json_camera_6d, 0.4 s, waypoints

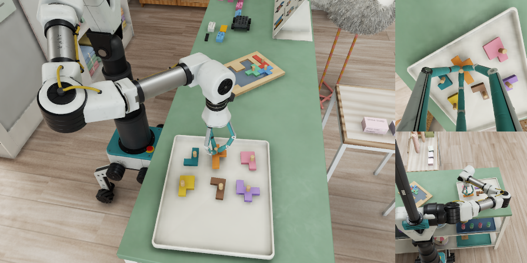R 61 58 1006, 4 66 75, 43 67 -61, 7, tips 0 -10 198, 8 5 199, -9 5 198. Base. Camera 1660, -3 -66 -75
{"arm": {"position": [0.061, 0.058, 1.006], "rotation": [0.903, -0.346, 0.256, 0.428, 0.667, -0.610], "gripper": 0.007, "thumb": [0.000, -0.010, 0.198], "index": [0.008, 0.005, 0.199], "middle": [-0.009, 0.005, 0.198]}, "base": [0.000, 0.000, 0.000]}

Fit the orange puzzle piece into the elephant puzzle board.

{"arm": {"position": [0.059, 0.039, 0.984], "rotation": [0.903, -0.344, 0.257, 0.428, 0.668, -0.609], "gripper": 0.000, "thumb": [0.000, 0.003, 0.193], "index": [-0.008, -0.005, 0.191], "middle": [0.006, -0.005, 0.191]}, "base": [0.000, 0.000, 0.000]}
